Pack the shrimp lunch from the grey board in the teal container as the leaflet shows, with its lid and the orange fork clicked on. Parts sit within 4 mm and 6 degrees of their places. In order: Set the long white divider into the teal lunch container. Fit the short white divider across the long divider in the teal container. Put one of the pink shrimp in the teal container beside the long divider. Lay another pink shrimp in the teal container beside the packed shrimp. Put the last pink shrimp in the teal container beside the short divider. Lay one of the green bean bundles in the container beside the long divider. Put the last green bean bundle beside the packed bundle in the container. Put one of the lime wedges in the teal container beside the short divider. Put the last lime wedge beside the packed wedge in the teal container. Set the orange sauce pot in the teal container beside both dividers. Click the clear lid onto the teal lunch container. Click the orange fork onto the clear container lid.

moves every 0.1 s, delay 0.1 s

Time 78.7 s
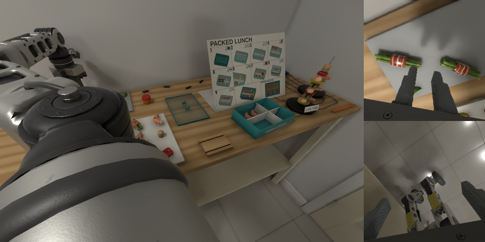C542 R597542207500600500501500400110e581502138 L388587385501600499597499476024e408530315 E559543

L475519503
L487517503
L496511502
L500505501
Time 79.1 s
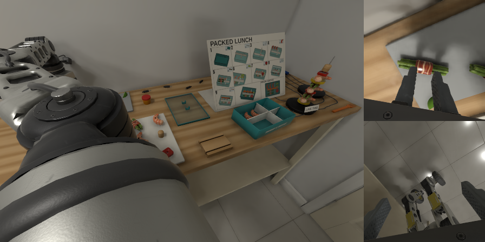C542 R597542207500600500501500400110e581502138 L379594385500600500597500475024e412534322 E559543

L500501500500500500500
hold
hold
hold
hold
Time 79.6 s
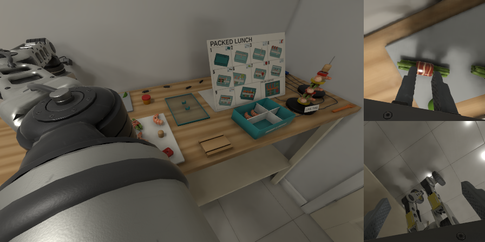C542 R597542207500600500501500400110e581502138 L378594386500600500597500475024e413535322 E559543

L500500501500500500540
L500500501500500500540
L500500500500500500540
L500500500500500500540
L500500500500500500540
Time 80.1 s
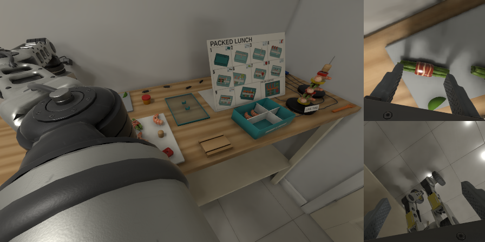C542 R597542207500600500501500400110e581502138 L378594386500600500597500475064e413535322 E559543

hold
hold
hold
L499506499
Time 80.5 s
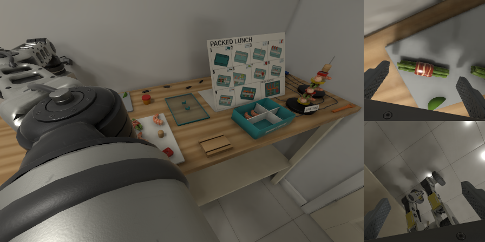C542 R597542207500600500501500400110e581502138 L379594386500600500597500475104e413535322 E559543

L498515497500498500500
L498519497
L499516499
L500509500
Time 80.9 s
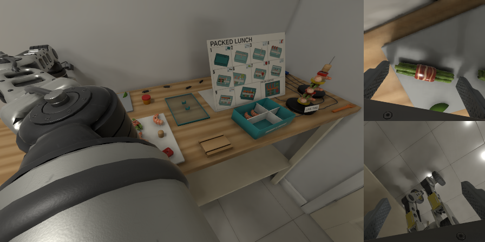C542 R597542207500600500501500400110e581502138 L378600385500600500597500476104e413537322 E559543

L500503500
hold
L500500500
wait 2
L500500500500500500497
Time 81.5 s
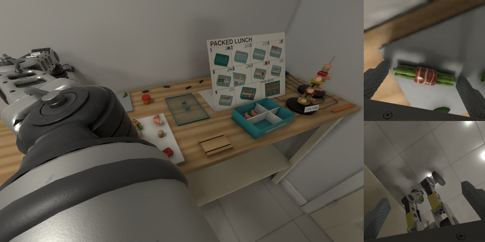C542 R597542207500600500501500400110e581502138 L378602385500600500597500476104e413539322 E559543

L500500500500500500496
L500500500500500500497
hold
L500500500500500500497
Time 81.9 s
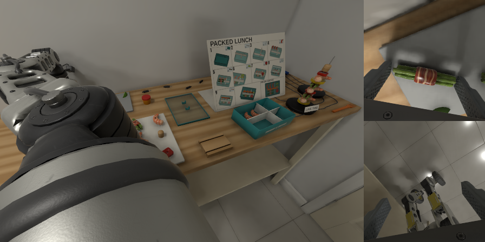C542 R597542207500600500501500400110e581502138 L378602385500600500597500476098e413539322 E559543

hold
L500500500500500500497
hold
L500498500
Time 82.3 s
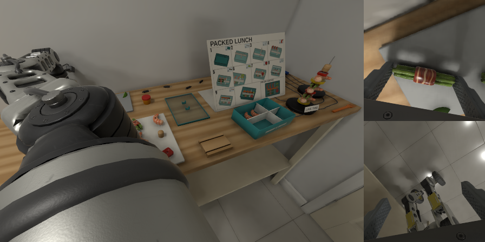C542 R597542207500600500501500400110e581502138 L378602385500600500597500476093e413539322 E559543

L500488500500500500497
L502476500
L515470498500498500500
L529470495500497500500
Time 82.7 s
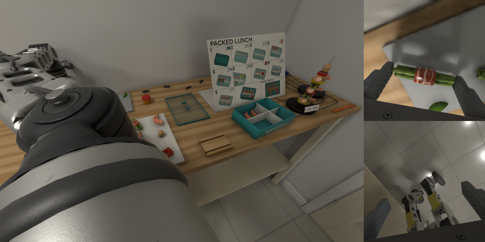C542 R597542207500600500501500400110e581502138 L379595385500600500597500477092e411534319 E559543

L543478493500496500500
L555490492500495500500
L563498491500494499500
L565500490500493499500
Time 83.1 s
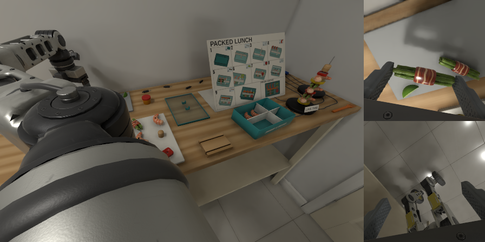C542 R597542207500600500501500400110e581502138 L399588382499600501599501483092e405531309 E559543

L566500490500493499500
L566501491499493499500
L566501491499493499500
L567501490500494499500
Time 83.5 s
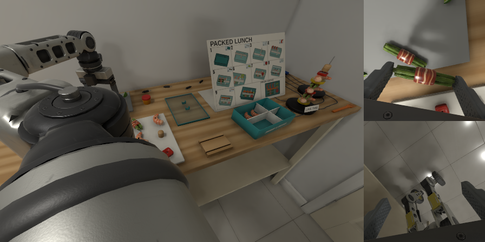C542 R597542207500600500501500400110e581502138 L427587378500600500600500493092e405529309 E559543

L567500490500494499500
L566500491500494499500
L565500491500493499500
L565500490500493499500e521503531
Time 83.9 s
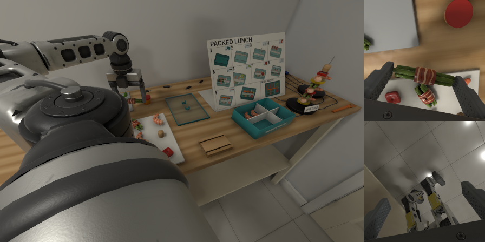C542 R597542207500600500501500400110e581502138 L452587374500600501600500501092e409529316 E559543

L565500490500493500500e525506534
L565500490499494500500e530507536
L565499491500494499500
L565500491500493499500
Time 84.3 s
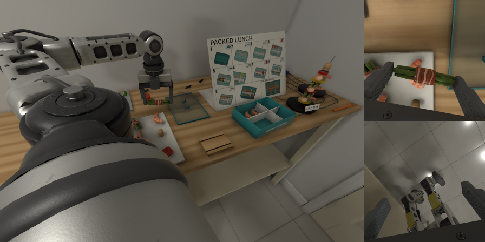C542 R597541207500600500501500400110e581502138 L480586370500600500599500511092e419529330 E559543

L565500491500493500500
L565500491500493500500
L565500490500494499500
L565500490500494499500
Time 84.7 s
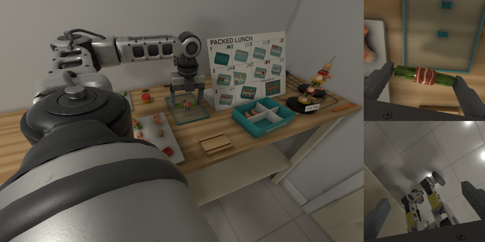C542 R597541207500600500501500400110e581502138 L508586366500600500598500521092e439532345 E559543

L565500491500493500500e559505518
L565500491500493500500e560503512
L565499490500494499500e562500507
L565500490500494499500
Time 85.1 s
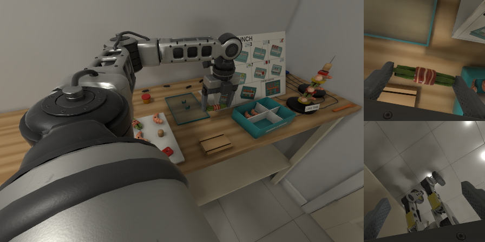C542 R597541207500600500501500400110e581502138 L536587362499600500595500530092e465535353 E559543

L565499491501494499500
L564500490501494500500
L555500491501495500500
L543500494500496499500
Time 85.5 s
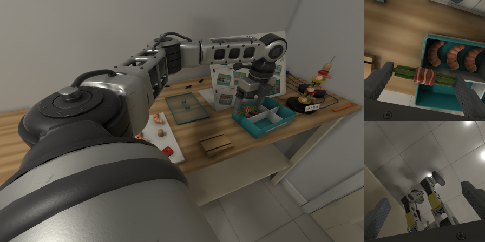C542 R597541207500600500501500400110e581502138 L567586356499600500592501540092e498535349 E559543

L529499497500497499500
L517500498
L508500499
hold
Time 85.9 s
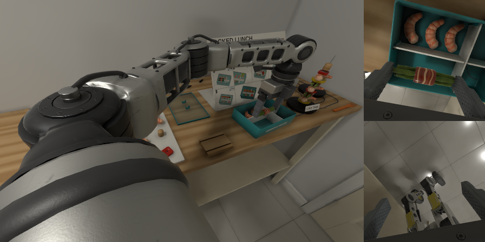C542 R597541207500600500501500400110e581502138 L578586355499600500590501543092e506535346 E559543

L500500501500500499500
hold
hold
L499504501
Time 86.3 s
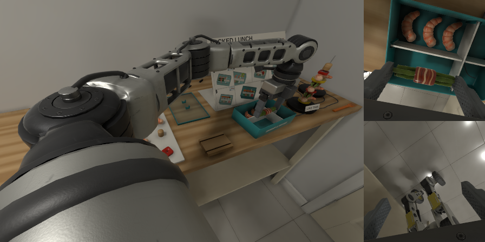C542 R597541207500600500501500400110e581502138 L578586355500600500590500543092e507535345 E559543

L498510504
L498518505
L499525503
L500528500
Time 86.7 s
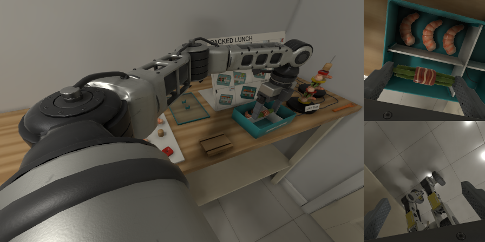C542 R597541207500600500501500400110e581502138 L578592356500600500590500543092e506538345 E559543

L501526499e501509498
L500520500e501505499
L500513500
L500506500
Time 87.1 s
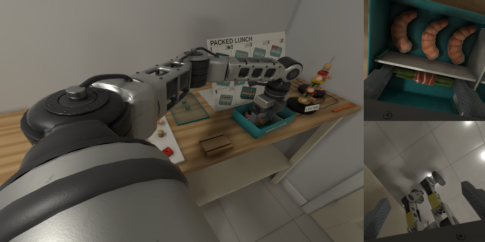C542 R597541207500600500501500400110e581502138 L578602356500600500590500543092e506541345 E559543

hold
L500502500
hold
L500500500
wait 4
L500500500500500500503
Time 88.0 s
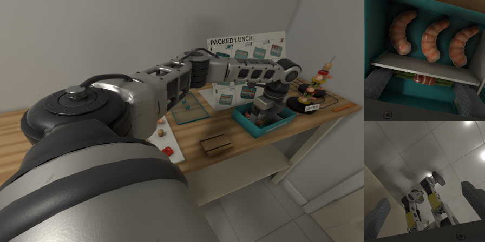C542 R597541207500600500501500400110e581502138 L578602356500600500590500543092e506541345 E559543

hold
L500497500
L500491500
L501481500
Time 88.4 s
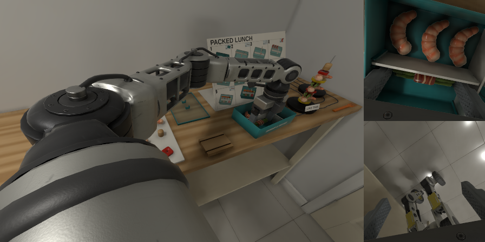C542 R597541207500600500501500400110e581502138 L578601356500600500590500543095e506541345 E559543

L501468500
L491462501500501500500
L471467504500504500500
L453479507500506500500
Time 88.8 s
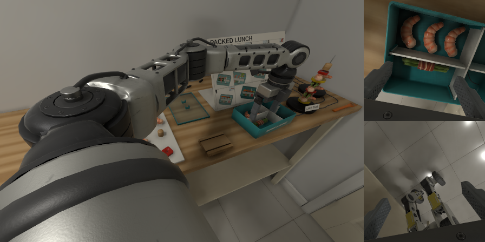C542 R597541207500600500501500400110e581502138 L575588357500600500591499542095e505537346 E559543

L441490509500508501500e443495516
L437498509500509501500e438496512
L435501509499510500500e435498506
L435502509499510500500e436498501
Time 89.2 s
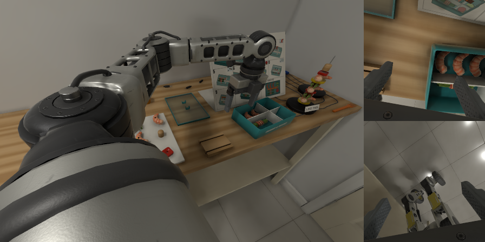C542 R597541207500600500501500400110e581502138 L550584360501600501595499531095e482534353 E559543

L435501510500510501500
L435501509500509501500
L435500509499509501500
L435501509499510501500
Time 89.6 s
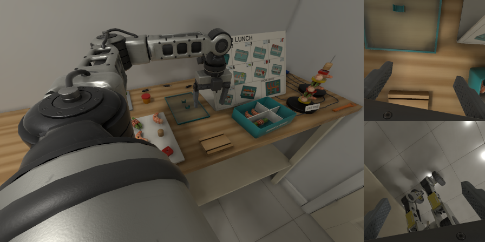C542 R597540207500600500501500400110e581502138 L519584365501600501599499515095e448533349 E559543

L435501509500510501500
L436500509500509500500
L436500510500509500500
L436501510500509501500
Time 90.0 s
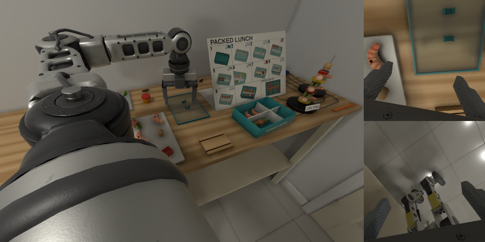C542 R597540207500600500501500400110e581502138 L491584369501600501600499501095e426530336 E559543

L436501509499509501500
L436500509499510501500e469499466
L436500510500510500500
L436501510500509500500
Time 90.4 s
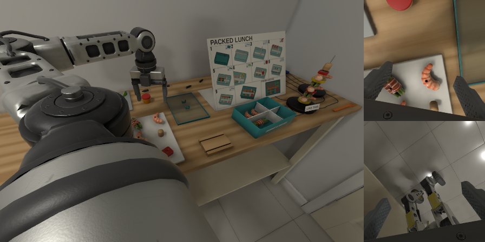C542 R597541207500600500501500400110e581502138 L467585372500600500599500489095e415530325 E559543

L436501509500509501500
L436500509500510501500
L436500510500510501500e490502481
L436501510500510501500
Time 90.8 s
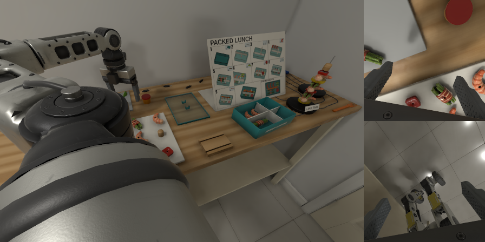C542 R597541207500600500501500400110e581502138 L435585377500600500596500473095e406529311 E559543

L437504509500509500500
L446509508500508500500
L463516506501506501500
L481518504501504501500
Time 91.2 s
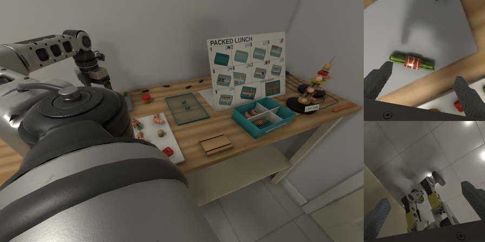C542 R597541207500600500501500400110e581502138 L414588380501600499593499464095e405530309 E559543

L493514502
L499508501
L500504500
hold
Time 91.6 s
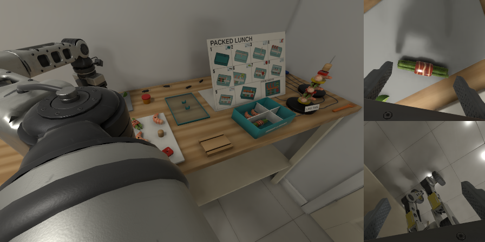C542 R597541207500600500501500400110e581502138 L411593381500600500592500461095e405532309 E559543

hold
L499510498500499500509
L498519497
L498519497500499500500
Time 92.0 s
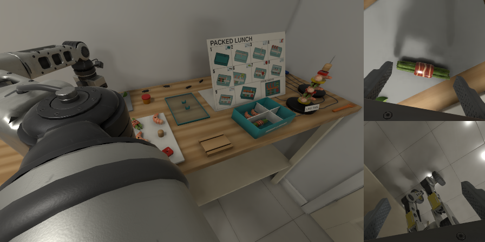C542 R597541207500600500501500400110e581502138 L410598380500600500593500462104e405533309 E559543

L500513499
L500506500
hold
L500500500
